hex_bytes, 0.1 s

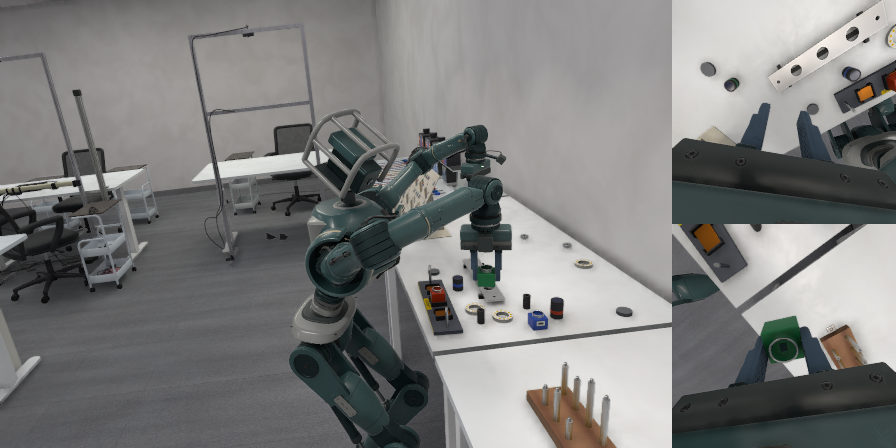R 302 516 1042, 1 100 1, 95 -1 -30, 39. L 422 485 1572, -1 100 1, -73 0 -68, 35. Base. Camera 747, -3 32 95, 99 11 0

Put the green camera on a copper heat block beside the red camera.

91277E81C7FD8067CEBC6800800800800800800AE1800800800
